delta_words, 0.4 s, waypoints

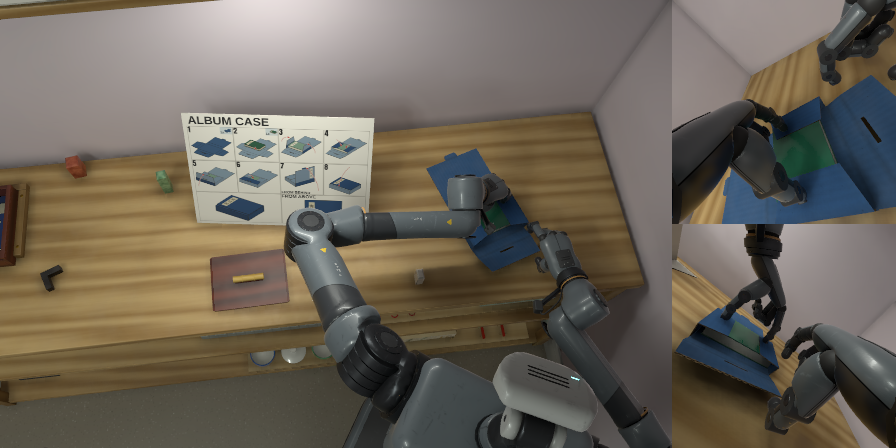R 475 1380 514, -8 87 49, -16 -50 85, 37, tips 17 10 115, 27 83 116, 6 44 75, -13 40 67. L 368 1388 613, 0 100 1, -80 0 -60, 55, tips 15 2 123, 28 -95 125, 6 -44 73, -13 -41 66. Base. Camera 2209, 0 93 38, 100 0 0

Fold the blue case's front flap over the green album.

R right 1 down 19 away 2 tipaway 0 open 1t500500500i500500500m500500500r500500500 L left 2 down 8 tipaway 0 close 1t501500500i500501500m500500500r500500499 B500500500
